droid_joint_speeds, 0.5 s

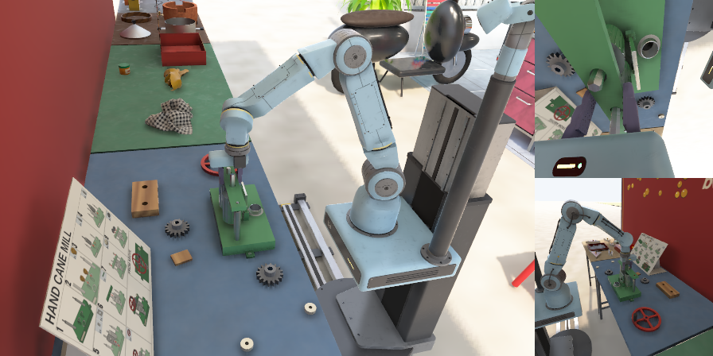R joints 17 19 13 109 -20 62 -109, 500 -45 962, 0 2 -100, -100 0 0, 39. Torso joints 436. Base. Camera 689 934 1650, -23 -79 -57, -97 24 5

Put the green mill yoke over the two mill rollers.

[0.00, 0.04, 0.00, 0.03, 0.01, -0.08, 0.03, 0.61, 0.000, 0.000, 0.000, 0.000]
